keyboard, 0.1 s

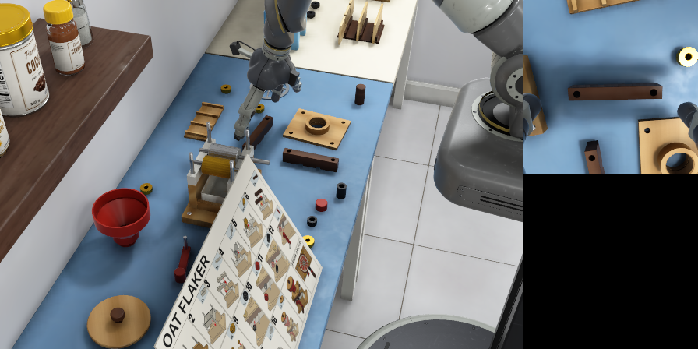R -12 1008 1323, -20 98 9, 50 2 87, 141, tips 0 -83 176, 30 124 158, 0 80 179, -30 124 157. Base. Camera 1098, 0 67 74, 100 1 0

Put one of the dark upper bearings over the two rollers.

> f5 w1 i1 q2
